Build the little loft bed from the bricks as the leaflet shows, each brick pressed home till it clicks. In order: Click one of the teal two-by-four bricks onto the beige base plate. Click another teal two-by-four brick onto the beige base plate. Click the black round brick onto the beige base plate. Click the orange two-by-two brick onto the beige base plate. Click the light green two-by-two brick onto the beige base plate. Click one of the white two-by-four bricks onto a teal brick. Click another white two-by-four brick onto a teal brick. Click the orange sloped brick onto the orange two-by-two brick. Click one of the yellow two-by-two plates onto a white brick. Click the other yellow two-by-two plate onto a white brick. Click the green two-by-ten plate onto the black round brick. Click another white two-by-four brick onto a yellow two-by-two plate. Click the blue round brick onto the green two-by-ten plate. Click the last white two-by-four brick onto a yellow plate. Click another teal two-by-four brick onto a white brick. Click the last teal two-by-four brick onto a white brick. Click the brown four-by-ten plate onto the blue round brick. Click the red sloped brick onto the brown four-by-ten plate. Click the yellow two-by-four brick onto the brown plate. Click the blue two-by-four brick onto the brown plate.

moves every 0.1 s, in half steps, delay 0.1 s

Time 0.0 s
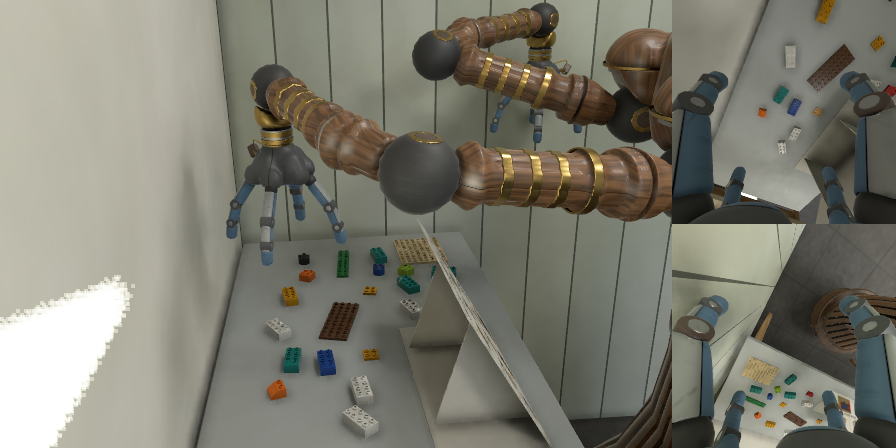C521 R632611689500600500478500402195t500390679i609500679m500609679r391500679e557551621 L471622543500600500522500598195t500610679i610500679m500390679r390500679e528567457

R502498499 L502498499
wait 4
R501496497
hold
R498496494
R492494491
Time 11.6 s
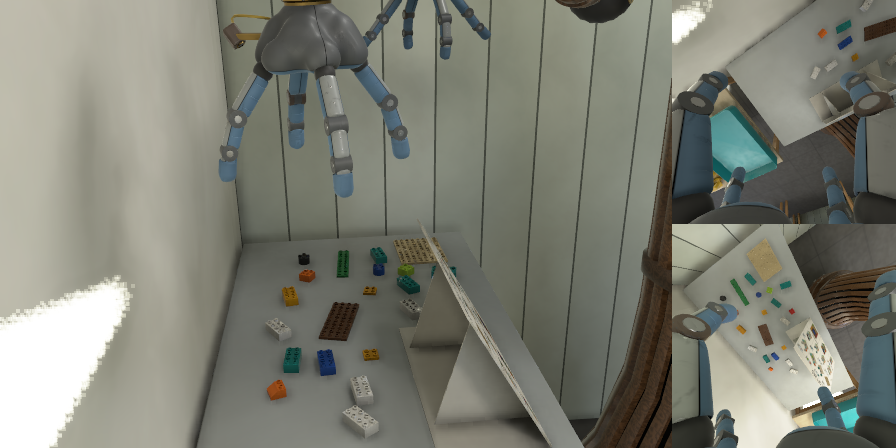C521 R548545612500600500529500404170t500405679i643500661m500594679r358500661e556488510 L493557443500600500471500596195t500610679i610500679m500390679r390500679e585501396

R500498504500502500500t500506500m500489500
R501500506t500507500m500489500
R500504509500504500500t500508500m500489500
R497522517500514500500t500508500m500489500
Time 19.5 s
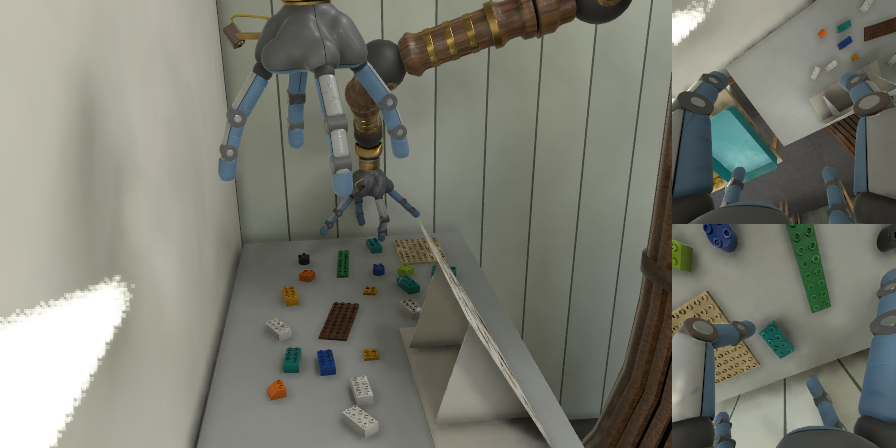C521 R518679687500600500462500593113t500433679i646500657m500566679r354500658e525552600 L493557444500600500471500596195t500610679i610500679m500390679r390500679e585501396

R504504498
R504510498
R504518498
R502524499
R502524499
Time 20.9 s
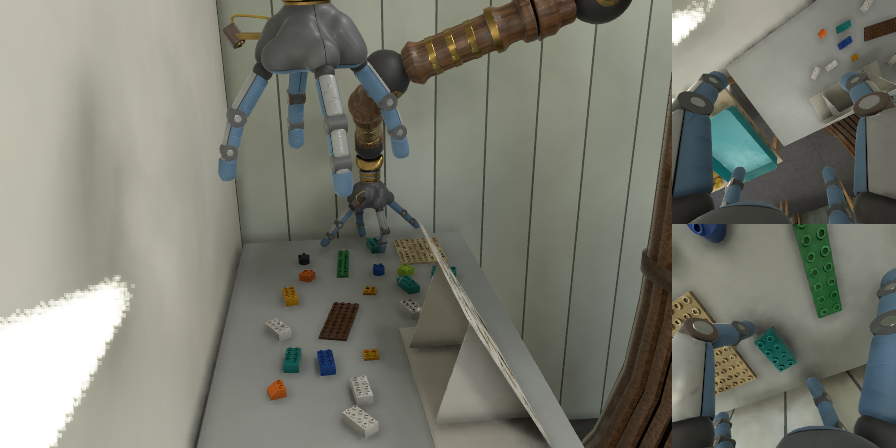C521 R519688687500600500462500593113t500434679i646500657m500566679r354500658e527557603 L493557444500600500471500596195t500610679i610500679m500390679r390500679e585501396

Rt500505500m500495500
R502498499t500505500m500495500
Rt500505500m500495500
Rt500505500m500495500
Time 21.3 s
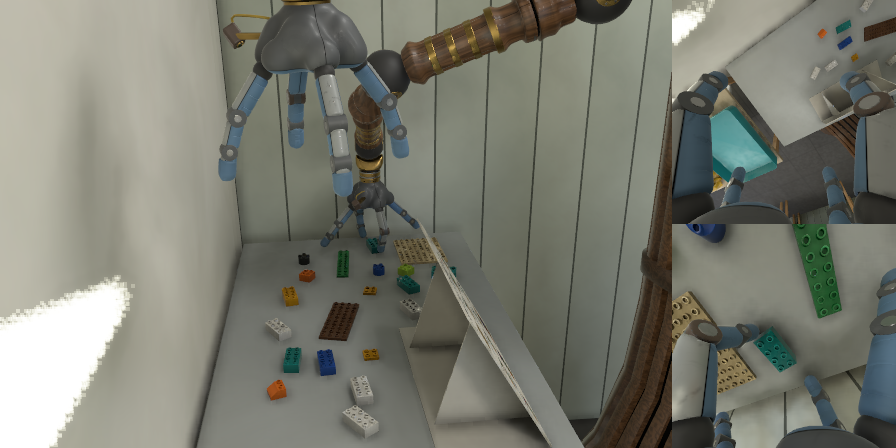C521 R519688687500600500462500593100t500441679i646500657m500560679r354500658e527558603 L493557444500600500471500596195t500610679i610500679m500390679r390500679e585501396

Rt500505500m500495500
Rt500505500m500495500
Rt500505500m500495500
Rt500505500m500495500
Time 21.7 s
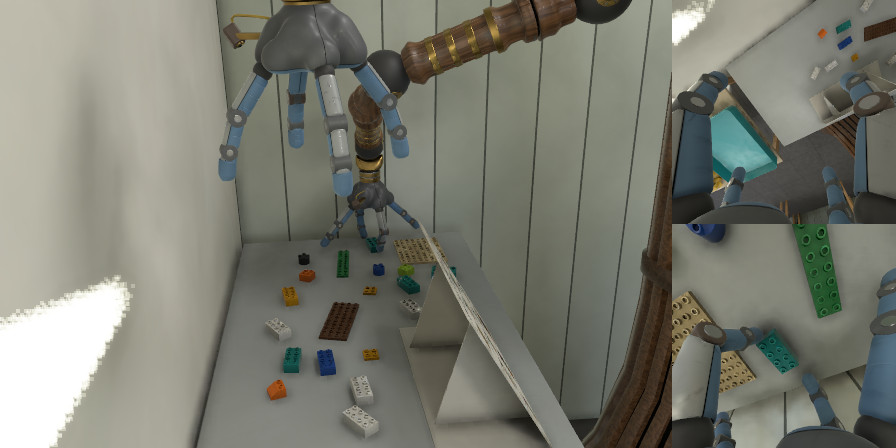C521 R519688687500600500462500593087t500447679i646500657m500554679r354500658e527558603 L493557444500600500471500596195t500610679i610500679m500390679r390500679e585501396

Rt500505500m500495500
Rt500505500m500495500
Rt500505500m500495500
Rt500505500m500495500
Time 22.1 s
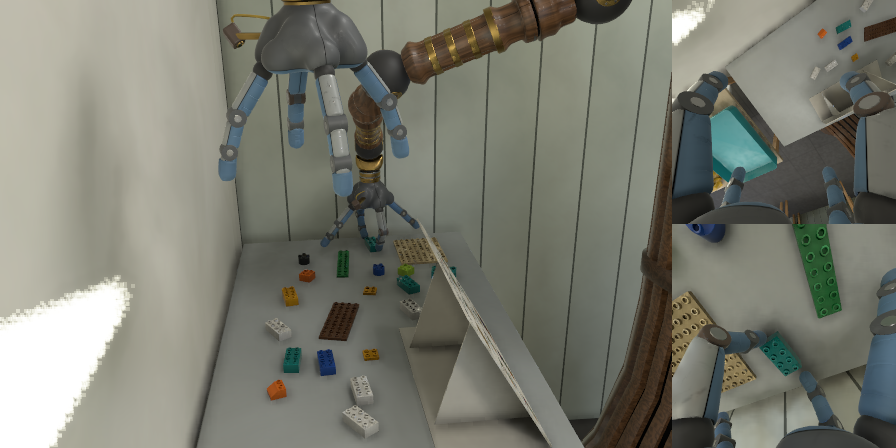C521 R519688687500600500462500593075t500454679i646500657m500548679r354500658e527558603 L493557444500600500471500596195t500610679i610500679m500390679r390500679e585501396

Rt500505500m500495500
Rt500505500m500495500
Rt500505500m500495500
Rt500505500m500495500
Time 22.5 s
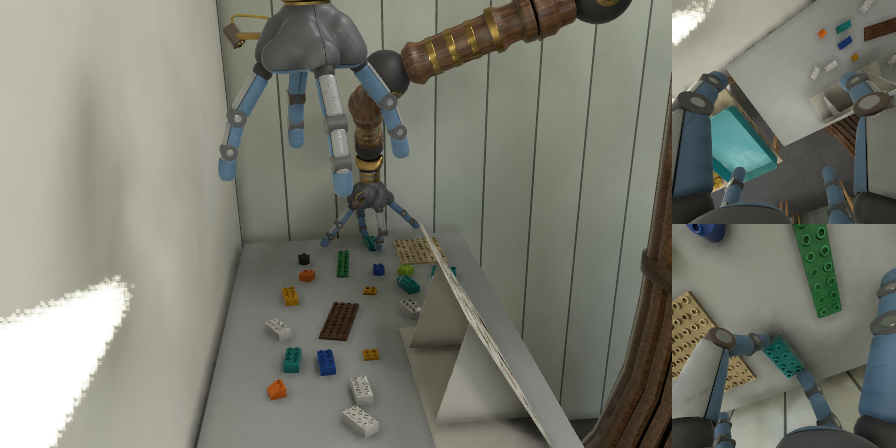C521 R519688687500600500462500593063t500460679i646500657m500542679r354500658e527558603 L493557444500600500471500596195t500610679i610500679m500390679r390500679e585501396

Rt500504498i499500501m500494498
Rt500511495i495500504m500482493r503500503
R502492499t500519491i493500506m500472487r507500506
R504484498t500520490i492500506m500470485r507500506
R502474499t500521491i492500506m500470486r508500506
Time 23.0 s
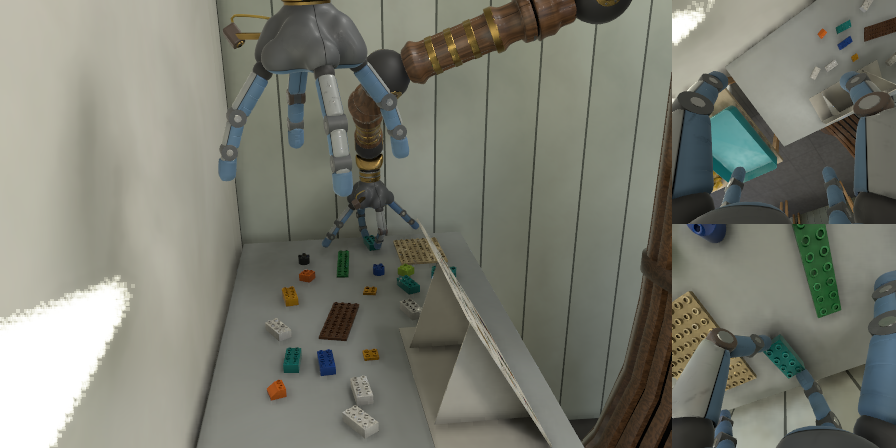C521 R519687687500600500462500593058t500462678i641500662m500540678r359500662e527557603 L493557444500600500471500596195t500610679i610500679m500390679r390500679e585501396

R502470499i492500506r508500506
R504474498i492500505m499470486r508500506
R504482498i492500505r508500505
R502488499i492500505r507500504
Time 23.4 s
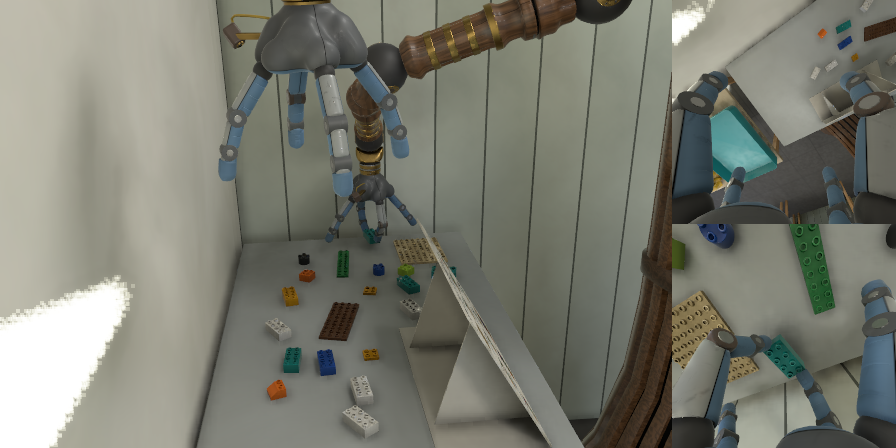C521 R519682687500600500462500593058t500462678i630500669m501540678r368500669e525554601 L493557444500600500471500596195t500610679i610500679m500390679r390500679e585501396

R502494499i492500505r505500503
Ri491500505r506500503
hold
Ri496500502r505500502
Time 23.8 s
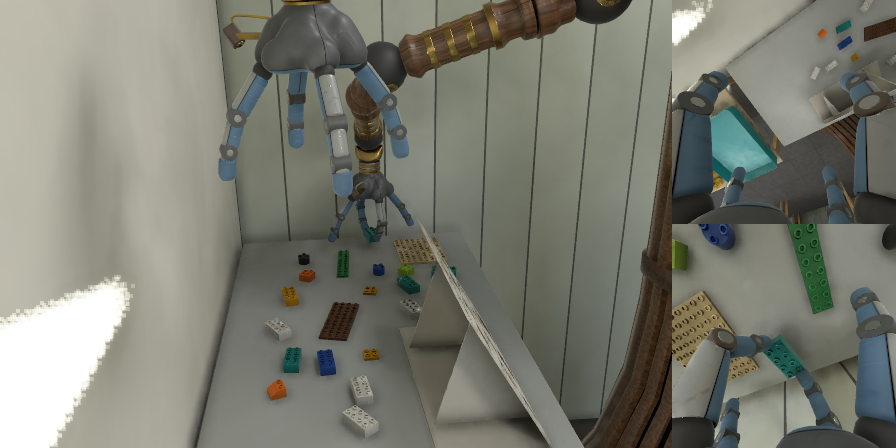C521 R519681687500600500462500593058t500462678i621500675m500540678r376500674e525553601 L493557444500600500471500596195t500610679i610500679m500390679r390500679e585501396

Ri497500501r505500502
Ri497500501r505500502
R502494499
R504492498
R504488498500498500500
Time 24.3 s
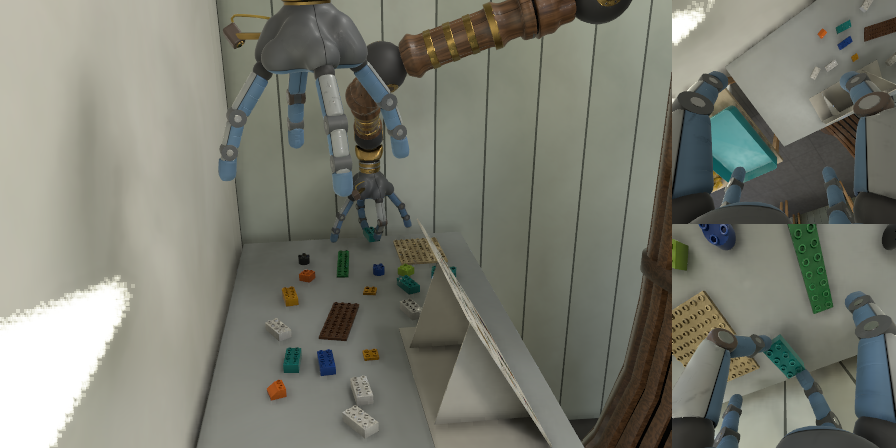C521 R519681687500600500462500593058t500462678i616500677m500540678r383500676e525553601 L493557444500600500471500596195t500610679i610500679m500390679r390500679e585501396

R505486496500496500500
R507482492500490500500e499502483
R513482490500484500500e499502478
R518482483500474500500
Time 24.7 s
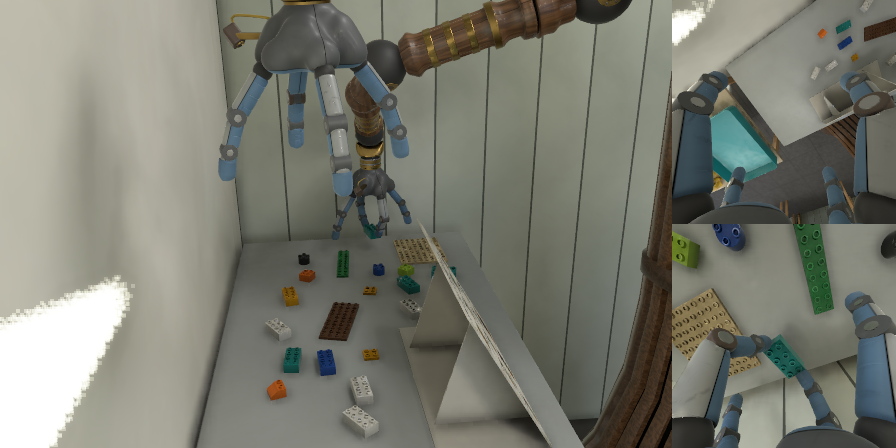C521 R520678686500600500457500590058t500462678i616500677m500540678r383500676e524552599 L493556444500600500471500596195t500610679i610500679m500390679r390500679e585501396

R524480480500468500500
R529484476500466500500
R528488474500464500500
R530490473500464500500
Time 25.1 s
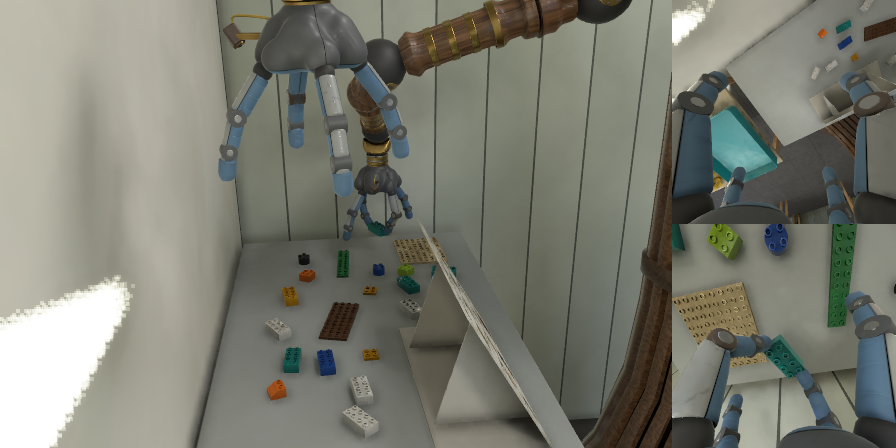C521 R524675682500600500437500577058t500462678i616500677m500540678r383500676e524551594 L493557444500600500471500596195t500610679i610500679m500390679r390500679e585501396

R531490472500466500500
R533494472500466500500
R534496469500464500500
R536500468499464498500
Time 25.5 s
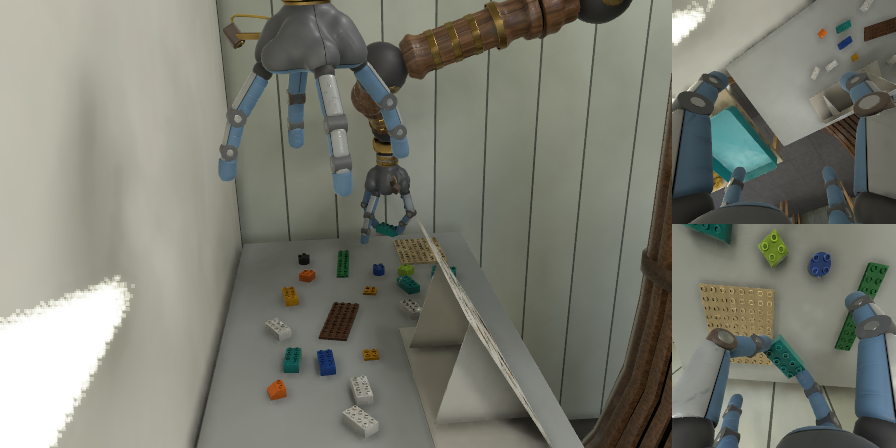C521 R531674676500600500418500557058t500462678i616500677m500540678r383500676e524552587 L493557444500600500471500596195t500610679i610500679m500390679r390500679e585501396

R534502469499466498500
R535504471500466500500
R535506471500466500500
R533510472500466500500e515530460
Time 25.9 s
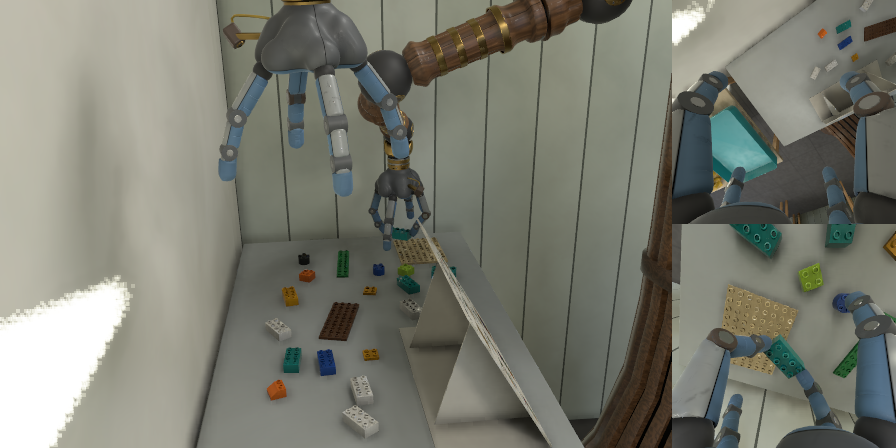C521 R538674669500600500406500533058t500462678i616500677m500540678r383500676e525555579 L493557444500600500471500596195t500610679i610500679m500390679r390500679e585501396

R531510472500466500500
R530512473500464500500
R529514476499464498500
R527518477500466500500
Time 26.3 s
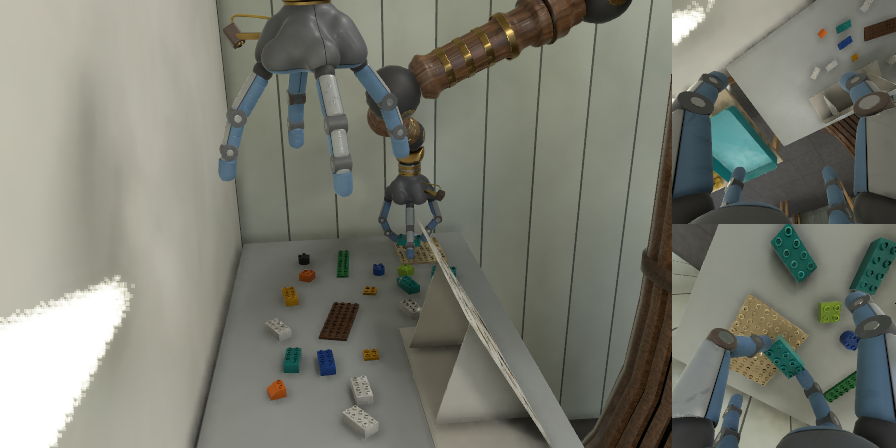C521 R545677663500600501400500506058t500462678i616500677m500540678r383500676e528561572 L493557444500600500471500596195t500610679i610500679m500390679r390500679e585501396

R525520478498468501500
R518518483498474501500
R513516490500482500500
R508512494500490500500
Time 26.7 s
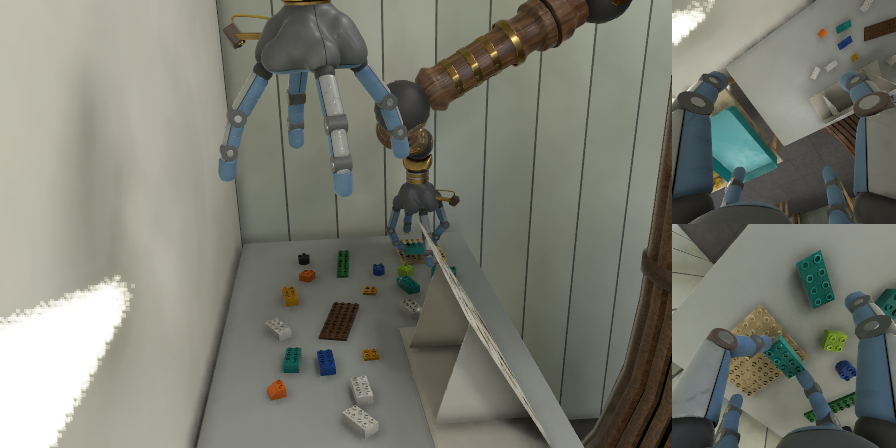C521 R549682659500600500401500484058t500462678i616500677m500540678r383500676e532568567 L493557444500600500471500596195t500610679i610500679m500390679r390500679e585501396

R504508498
R502504499
R503502501500500500500m498470486r501500501
hold
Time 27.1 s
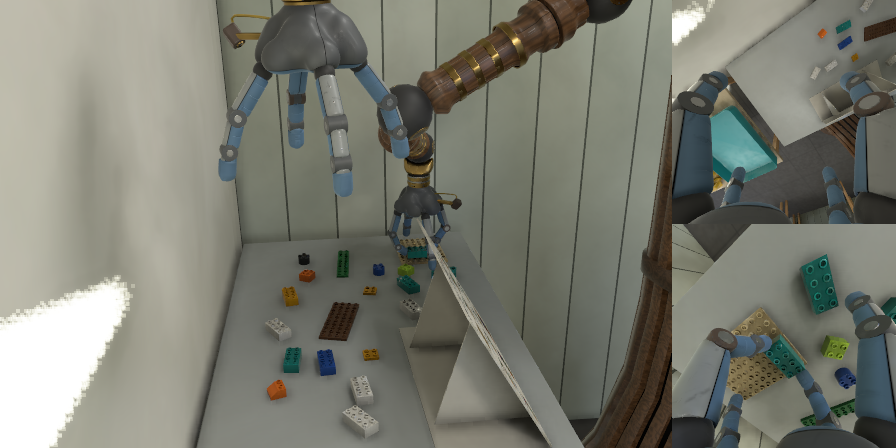C521 R549684659500600500402500481058t500462678i616500677m500540678r383500676e533570566 L493557444500600500471500596195t500610679i610500679m500390679r390500679e585501396

hold
hold
R502498499
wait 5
R502500499500496500500
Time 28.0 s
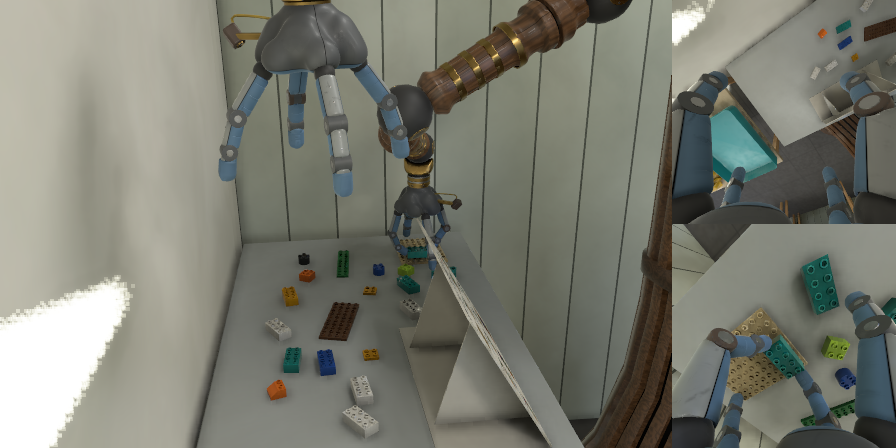C521 R550684659500600500402500481058t500462678i616500677m499540678r384500677e533570566 L493557444500600500471500596195t500610679i610500679m500390679r390500679e585501396

R499504498500494500500
R499506498m501470486
R502506499501498502500
R502504499
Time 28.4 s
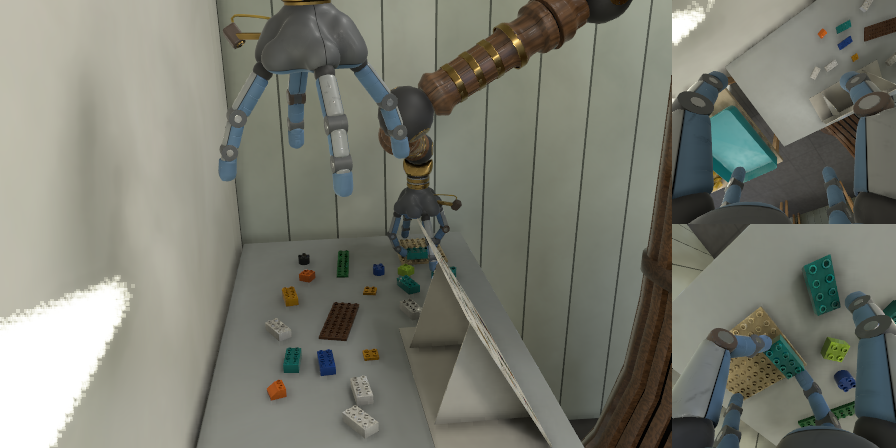C521 R549685659500600500402500478058t500462678i616500677m499540678r384500677e534571566 L493557444500600500471500596195t500610679i610500679m500390679r390500679e585501396

R502504499500500500500
R502504499
R504504500
hold
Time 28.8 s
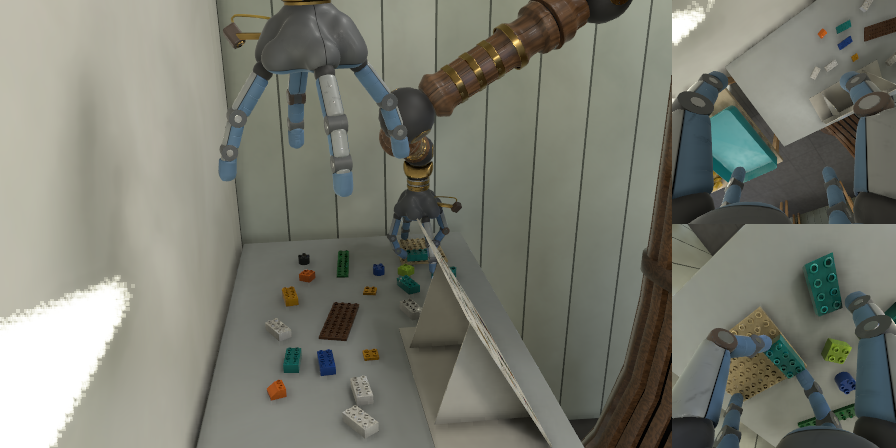C521 R549686659500600500403500478058t500463678i616500677m500540678r384500677e534571566 L493557444500600500471500596195t500610679i610500679m500390679r390500679e585501396

hold
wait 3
R503498501e504504494
R503494501
R503494501500502500500
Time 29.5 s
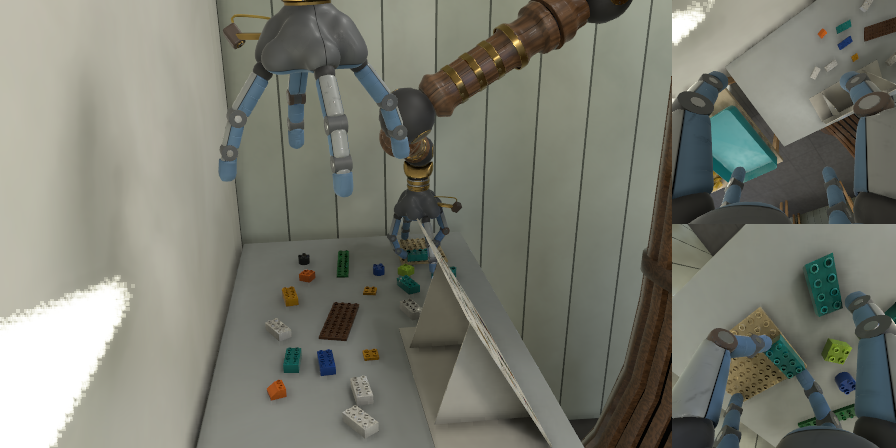C521 R549686659500600500403500478058t500462678i616500677m501540678r384500677e535572566 L493557444500600500471500596195t500610679i610500679m500390679r390500679e585501396

R503496501500504500500
R504500500500504500500
R502504499
R502504499m498470486
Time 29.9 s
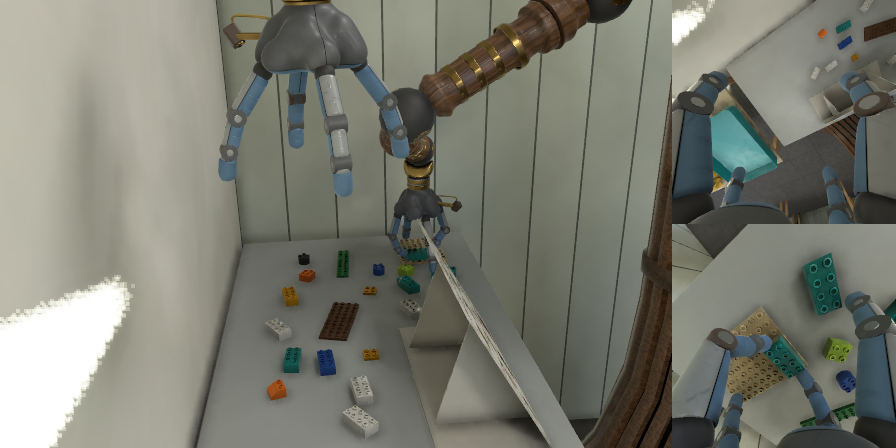C521 R550685659500600500402500480058t500462678i616500677m501540678r384500677e534571566 L493557444500600500471500596195t500610679i610500679m500390679r390500679e585501396

hold
hold
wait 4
R502506499
R502512499
